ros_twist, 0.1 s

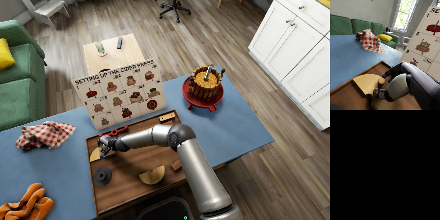R 538 170 40, -14 55 -82, 97 25 0, 20, tips 13 17 105, 13 62 105, 5 36 62, -8 34 55. Base. Camera 208 -47 850, 46 -18 -87, -36 -93 0

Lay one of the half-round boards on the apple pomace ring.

twist: {linear: {x: 0.000, y: 0.000, z: 0.000}, angular: {x: 0.00, y: 0.00, z: 0.00}}
gripper: {position: 0.015}
thumb: {thumb_x: -0.001, thumb_y: 0.052, thumb_z: 0.000}
index: {index_x: 0.001, index_y: -0.053, index_z: 0.000}
middle: {middle_x: 0.000, middle_y: 0.000, middle_z: 0.000}
ring: {ring_x: 0.000, ring_y: 0.000, ring_z: 0.000}
cmd_vel: {linear: {x: 0.000, y: 0.000}, angular: {z: 0.00}}
